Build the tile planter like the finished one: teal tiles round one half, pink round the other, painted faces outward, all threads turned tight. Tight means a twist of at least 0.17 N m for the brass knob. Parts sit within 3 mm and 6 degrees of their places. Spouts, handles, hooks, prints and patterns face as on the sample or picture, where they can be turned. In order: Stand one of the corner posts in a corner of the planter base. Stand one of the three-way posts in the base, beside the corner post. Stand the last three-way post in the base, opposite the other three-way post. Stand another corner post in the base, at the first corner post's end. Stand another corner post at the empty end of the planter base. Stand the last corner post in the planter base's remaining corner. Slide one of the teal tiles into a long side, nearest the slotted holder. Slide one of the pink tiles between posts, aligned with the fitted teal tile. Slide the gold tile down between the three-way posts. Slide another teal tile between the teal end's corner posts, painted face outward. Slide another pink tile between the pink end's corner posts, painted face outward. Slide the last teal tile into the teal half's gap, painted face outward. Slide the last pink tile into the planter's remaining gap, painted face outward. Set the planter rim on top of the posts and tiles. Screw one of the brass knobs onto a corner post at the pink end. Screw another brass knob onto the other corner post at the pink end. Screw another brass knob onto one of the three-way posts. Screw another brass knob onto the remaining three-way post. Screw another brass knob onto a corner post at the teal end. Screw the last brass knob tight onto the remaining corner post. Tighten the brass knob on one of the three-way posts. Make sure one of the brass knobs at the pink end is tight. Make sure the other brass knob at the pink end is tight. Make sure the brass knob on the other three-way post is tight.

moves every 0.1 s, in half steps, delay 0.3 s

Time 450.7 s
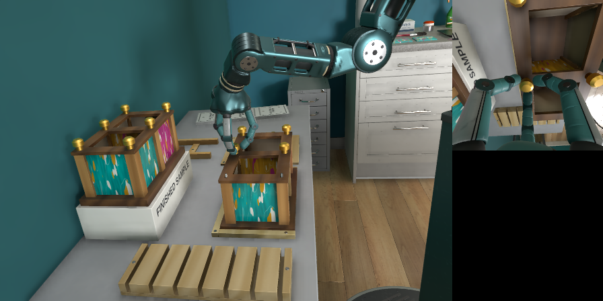C524 R495588463501600500577499436026t500477652i517510651m481511651e572538460

R502500498500590500500t500509495i489494494m511494494
R500500498500616500500
R500500500502618500500t500511495i490494495m511493494
R500498500502618500500t500511495i489494494m512493494
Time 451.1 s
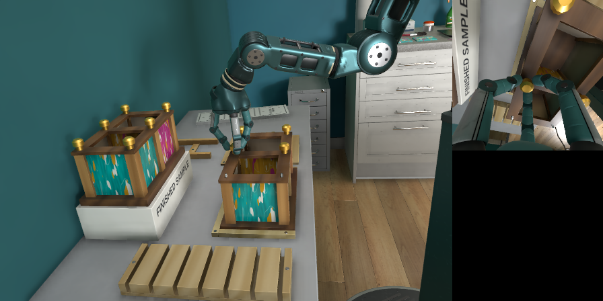C524 R495589463500600499589499454022t500480653i515509652m483510652e576540462

R500498500500618500500t500506498i495497497m506496497
R498498502500616500500t500499500i501500500m500500501
R500498502500592498500m499501500
R500498502500548498500t500498500i501501500m499501500
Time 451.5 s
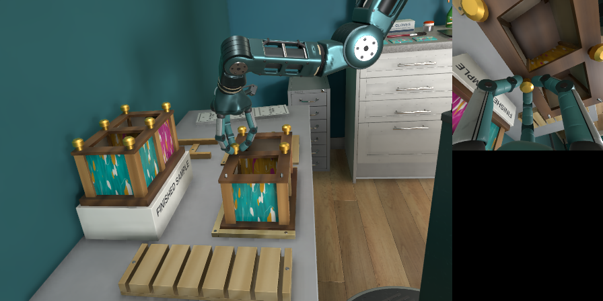C524 R495589463500600500525500403020t500481652i514508651m484510651e566534458

R500500502500514500500t500498500i501501500m498501499
Rt500497500i502501500
hold
R500500498500474500500
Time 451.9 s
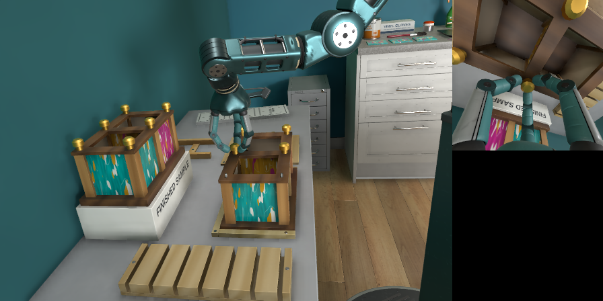C524 R495589463500600500473500404024t500479652i517510652m482511652e555527457

R500500498500430500500i502501500
R502500500500396500500t500499500m499501501
R502500500500384500500i502501500
R502500502500384500500i502501501
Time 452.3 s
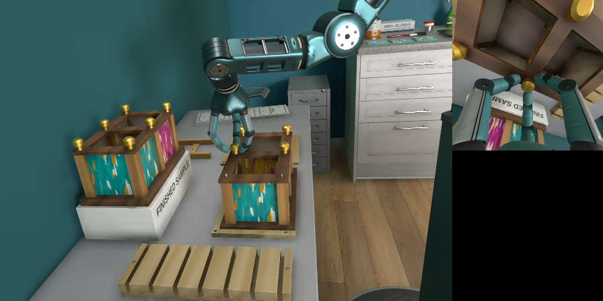C524 R495589463500600500485500401028t500477652i518510652m480511651e556527457

R502500502500384500500
R500500502500382500500t500504500i497498500m504498500
R500500500500382500500i496498500
R500500502500434502500t500504500i496498500m504498500
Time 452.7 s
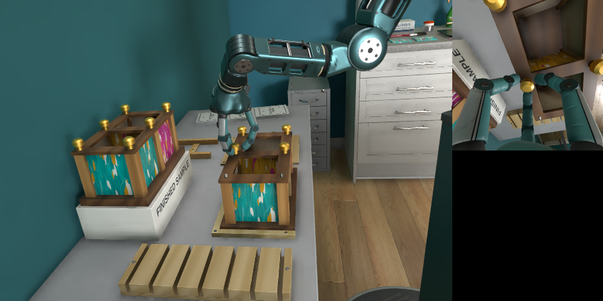C524 R495589463501600500562499421031t500476652i520512652m479512652e569536459

R500500502500522502500i498499499m502499499
R500500500500590500500t500507497i491495496m509495496
R500500498500614500500t500510495i487493493m514492493
R500500500502618500500t500511495i488493494m514492493
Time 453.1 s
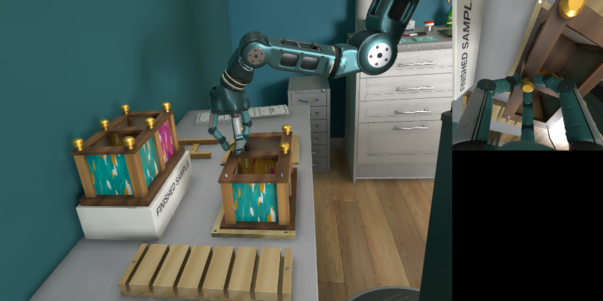C524 R495589463500600500595500469024t500480652i517510652m482510653e576540463

R498500500502618500500t500512495i488493493m515491492
R498498502500618500500t500506498i494496497m507496497
R500498502500618500500t500499500i500500501m499500500
R500498502500566498500t500499500i501501500
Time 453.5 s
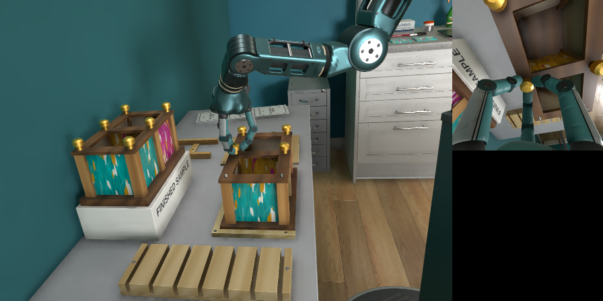C524 R495589463500600499545499411020t500481652i515508651m484509652e569536459

R500500502500478498500t500498500i501501500m499501500
R500502500500412500500t500497500i501501499m499501500
R502500500500386500500m498501500
R502498502500382500500t500499500i501500499
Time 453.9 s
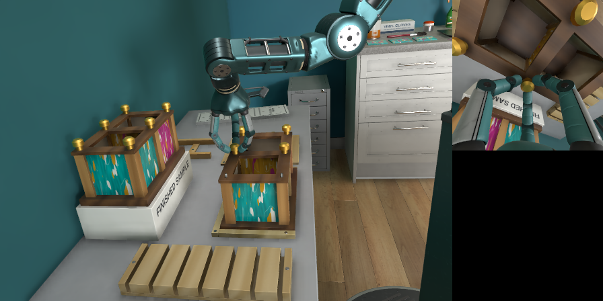C524 R494589463500600500487500401023t500480652i517510652m482510652e557528457

R502500502500382500500
R500502500500382500500t500504500i498499501m503498500
R500500500500382500500i499499502
R500498502500434502500t500504500
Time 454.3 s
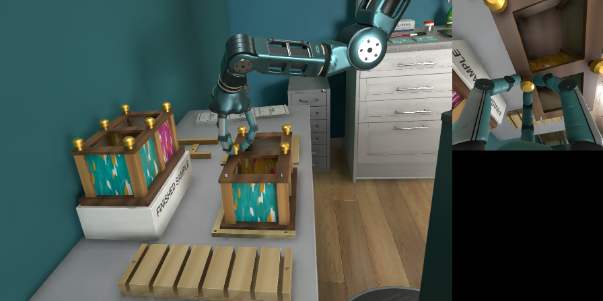C524 R495589463501600500562499421027t500477652i518510651m481511652e568536459

R502500502500522502500t500502499i497498498m504498498
R502500500500590500500t500507496i490494494m511494494
R500500500500614500500t500509495i489494493m512493493
R498500500500616500500t500510496m513493494
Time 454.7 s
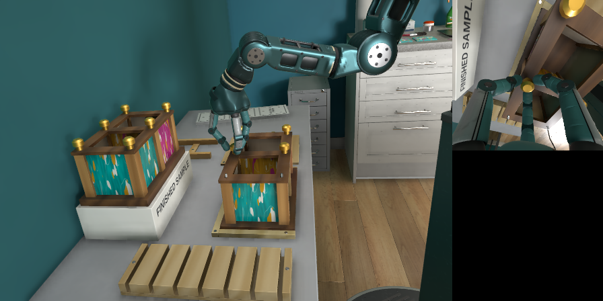C524 R494589463500600500595500469023t500480652i517510653m483510653e576540463

R498498500500618500500t500512494i487493493m516491491
R500498502502618500500t500506498i493496497m508495496
R500498502502618500500t500499500i500500501m499500500
R500498502500568498500i501500500
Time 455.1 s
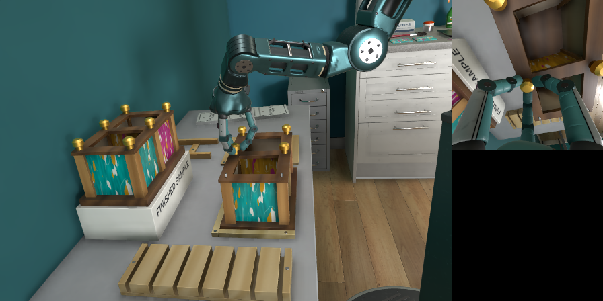C524 R495589463500600499546499411020t500481651i515509651m484509651e569536459

R500498502500480498500t500498500i501501500m499501500
R500500500498410500500t500498500i501501499m499501500
R502500500500384500500
R502500502500382500500
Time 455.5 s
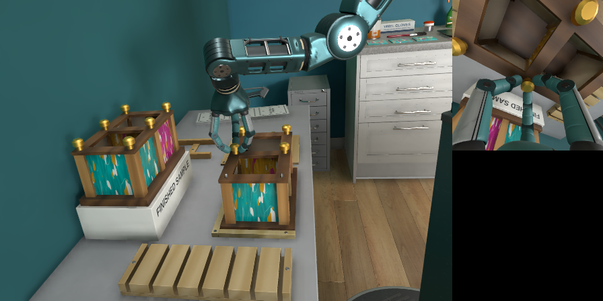C524 R494589463500600500487500401023t500480651i517510652m483510652e557528457

R502500500500384500500
R500500500500384500500t500503501i499499502m503498501
R500500502500384502500
R500500502500432502500t500504500i498499501
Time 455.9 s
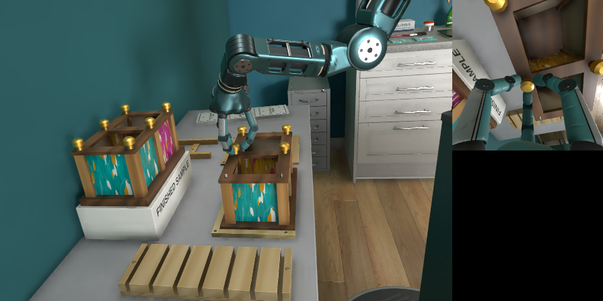C524 R495589463501600500562499422026t500478652i517510651m482511652e568536459

R502500502500520502500t500506497i493496496m508495496
R502500500500588500500t500511494i486492491m516491490
R502500500500614500500t500509495i488493493m514492491
R500500500502618500500i490494495m513493493
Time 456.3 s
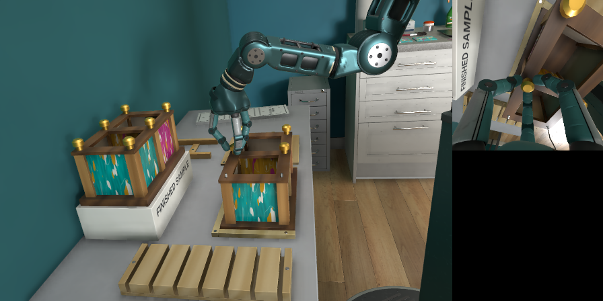C524 R494589463500600500595500469023t500480653i517510653m483510653e576540463

R500498500502618500500t500509496i490494495m513492493
R500498500500618500500t500505499i495497498m507496497
R500498502500618500500t500500501i499500500m500500501
R500498502500594498500t500499500i501500500m499500500
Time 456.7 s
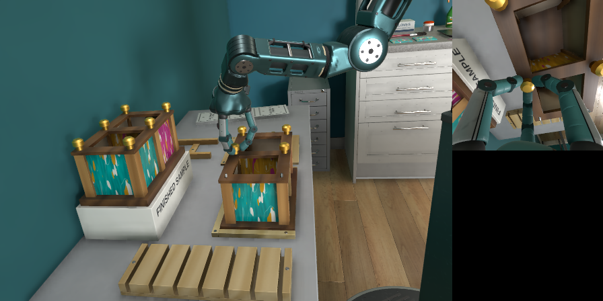C524 R495589463500600500545500411020t500481651i515509651m484509652e569536459

R500498502500548498500t500498499i501501499m499501499
Rt500497499i501501499m499501499
hold
Rt500499500i501500500m499501500
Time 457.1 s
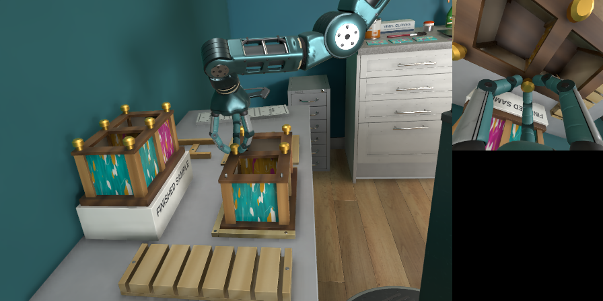C524 R495589463500600500475500403023t500480652i517510652m482510653e556527457

R500500498500474500500
R500502498500430500500
R502502498500396500500
R502500500500384500500t500499501i501501501m498501500
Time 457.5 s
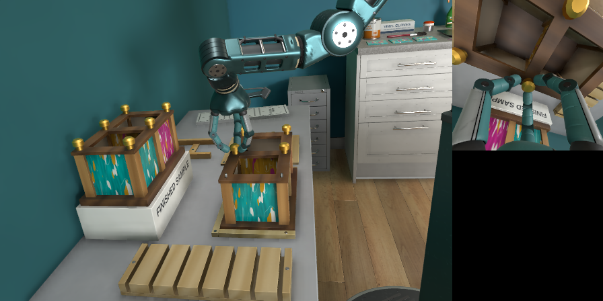C524 R494588464500600500475500403027t500478651i518511651m481511652e555526457

R502498502500384502500t500498501i502501501
R502500502500384500500i502501501
R502500502500384500500t500504500i497498500m504498500
R500500502500382500500i496498500m504498500
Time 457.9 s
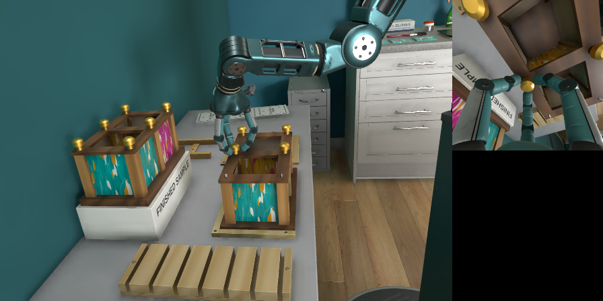C524 R494589463501600500545499410028t500477652i519511652m480511652e565534458

R500500502500432502500m504498500
R500500500500522502500t500501499i498499499m502499499
R502500498500590500500t500506498i492495496m509495496
R500500500500614500500t500510495i488493493m513493493
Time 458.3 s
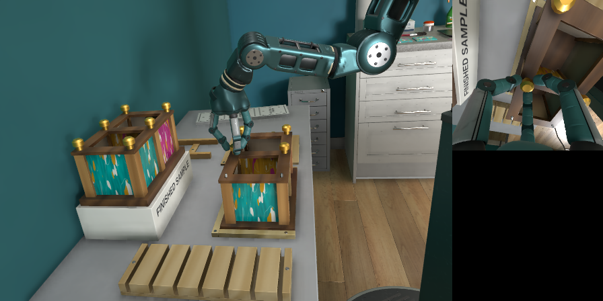C524 R494589463501600500596499471024t500480652i517510652m482510652e575540462

R498500500500618500500t500512495i487492493m514492493
R498500500502618500500t500513494i486492492m515491492
R500498502502618500500t500506498i493496497m507496497
R500498502500618500500t500499500i500500501m499500500
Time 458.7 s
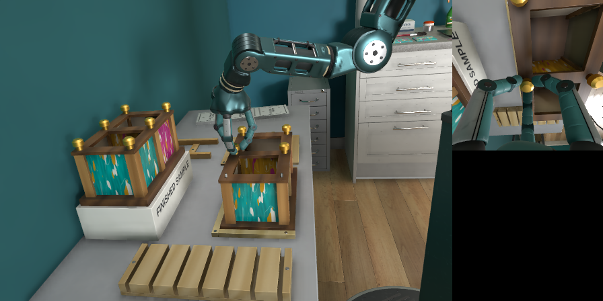C524 R495589463500600499563499422020t500481652i515509651m484509651e572538460

R500498502500568498500i501501500
R500500502500478498500t500498500i501501500m499501500
R500502500498410500500t500497500i501501499m498501500
R502500500500386500500
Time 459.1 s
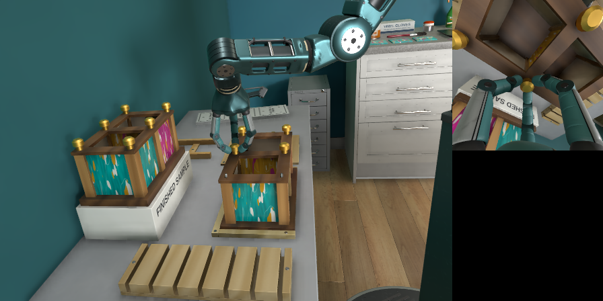C524 R495589463499600500486500401022t500480652i516509652m483510652e559530457

R502498502500382500500i501501499
R502500502500382500500i501501500
R500502500500384502500t500504501i498499502m503498501
R500500500500384502500i499499502
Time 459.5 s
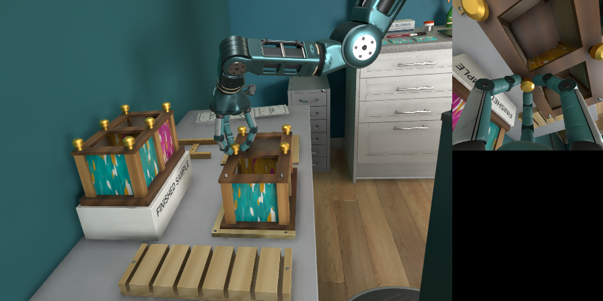C524 R494589463501600500544499410027t500477652i518510651m481511652e565534458

R500498502500432502500t500504500i497499501m503498500
R502500502500520500500t500503498i496498497m505497497
R502500500500588500500t500506497i491495495m509495495
R500500500502616500500t500505498i494497497m507496496
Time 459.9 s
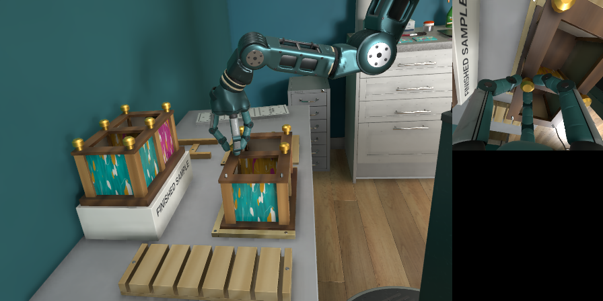C524 R494589463500600500595500470024t500480653i517510653m483510653e576540462

R500500500502620500500t500506497i494496497m509495496
R500498500500618500500t500509496i491495495m512493494
R500498502500618500500t500504498i495497498m506497497
R498498502500616500500t500500501i500500501m499500500
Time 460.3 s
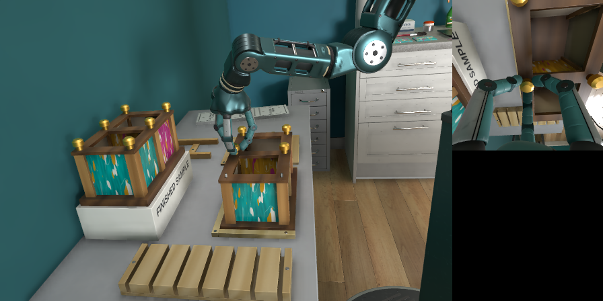C524 R495589463500600500563500422021t500481652i515509651m484509652e572538460

R500498502t500499500i501501500
R500498502500478500500t500498500i501501500m498501500
R500500500500410498500t500497500i501501499m498501500
R502500500500386500500t500497500i502501499m498501500
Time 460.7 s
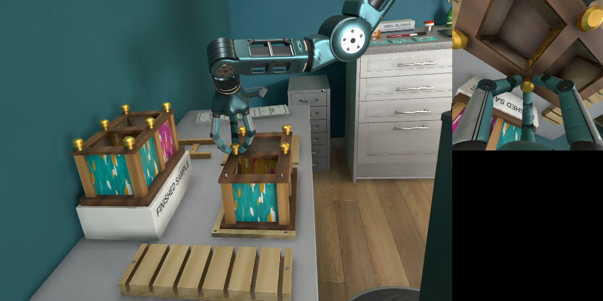C524 R494589463500600500487500401022t500480652i516509652m483510652e559530457

R502500500500384500500m498501500
R502500500500382500500
R500500500500382500500t500504500i498499501m504498500
R500502502500382502500i498499501m504498500
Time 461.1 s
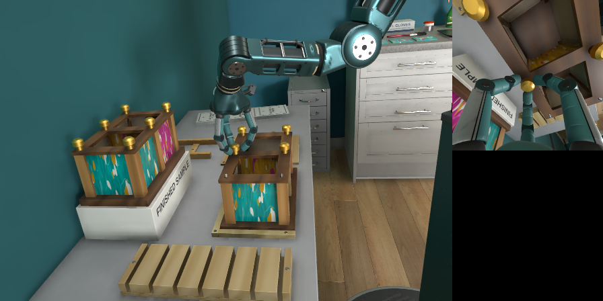C524 R495589463500600499544499410027t500477652i518511651m481511652e565534458

R500500502500434502500t500504500
R502500502500522502500t500501499i499499499m501499499
R502500500500590500500t500505498i494496497m508496496
R500500500500614500500t500508496i490494495m512493494
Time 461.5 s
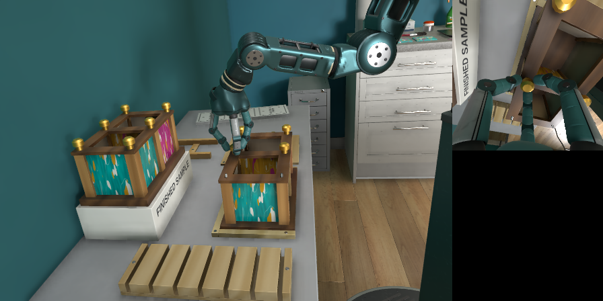C524 R494589463500600500596500471024t500480652i518510652m483510652e576540462

R498498500500618500500t500511495i488493494m514492493
R498498500500618500500t500512494i487493493m515491491
R500498502502618500500t500506498i494496497m507496497
R500498502500616500500t500499500i501500500m499500500
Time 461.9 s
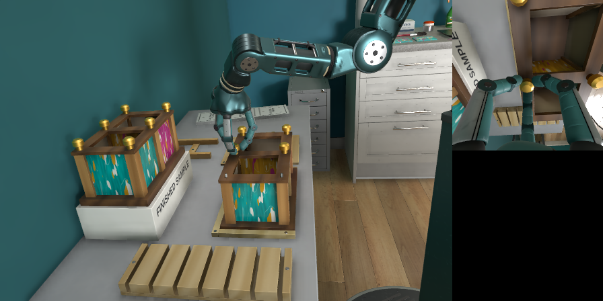C524 R495589463500600499563499422020t500480652i515509651m484509652e572538460

R500498502500592498500t500498500i501501500m499501500
R499498504500548498500t500498500i502501500m498501500
R500498502500514498500t500498500i502501500
Rm498501500
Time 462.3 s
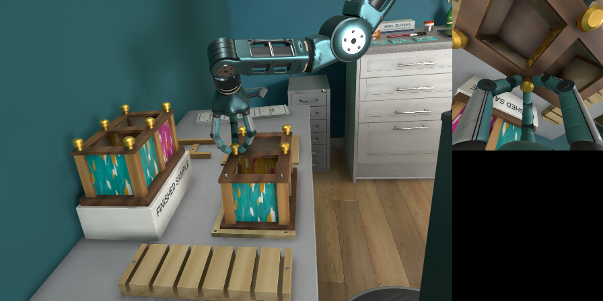C524 R495589463499600500486499401022t500480652i516509651m483510652e559530457

Rt500498500
R500502498500474500500t500499500
R500502498498430500500i501501500m499501500
R502502498498398500500t500499500
